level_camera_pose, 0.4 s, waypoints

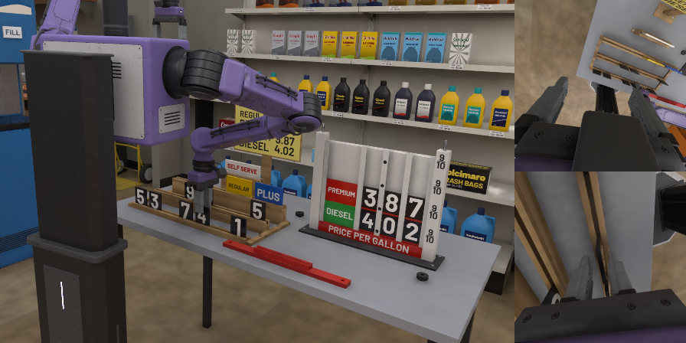R -150 487 1352, 0 100 0, -57 0 -82, 26. L -312 -5 1688, 0 100 0, 91 0 -42, 94. Base. Camera 558, 1 26 97, 100 -4 0
R463622588500600500443500418026 L422499672500600500591500458094 B500500500

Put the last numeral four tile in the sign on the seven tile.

R462622588500600500443500418006
